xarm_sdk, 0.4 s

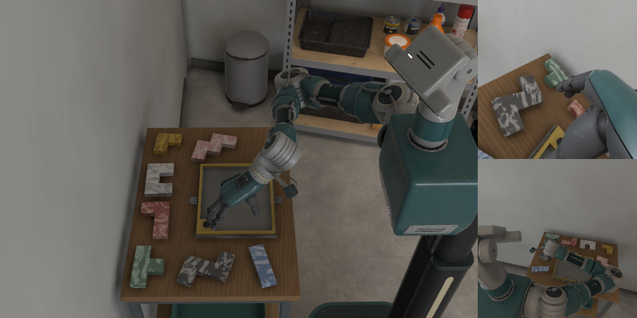R 448 -34 151, 10 3 -99, 93 35 11, 96, tips 15 -12 123, 23 106 124, 6 106 125, -10 40 66, -21 39 60. Base. Camera 438 767 1241, 0 -68 -74, -100 1 -1
arm.set_servo_cartesian([448.3, -33.7, 151.0, 173.9, 0.3, 110.6])
arm.set_gripper_position(850)
arm.move_thumb(15.1, -12.3, 123.0)
arm.move_index(23.3, 105.6, 124.3)
arm.move_middle(6.1, 106.3, 125.3)
arm.move_ring(-9.8, 40.1, 66.3)
arm.move_little(-21.5, 39.3, 59.7)
base.move(0.0, 0.0, 0.0)

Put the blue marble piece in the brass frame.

arm.set_servo_cartesian([429.5, -50.8, 135.9, 179.6, 0.0, 106.1])
arm.move_thumb(14.9, -12.0, 123.1)
arm.move_index(22.6, 105.6, 124.3)
arm.move_middle(5.4, 106.3, 125.3)
arm.move_ring(-9.8, 40.2, 66.1)
arm.move_little(-21.3, 39.3, 59.7)
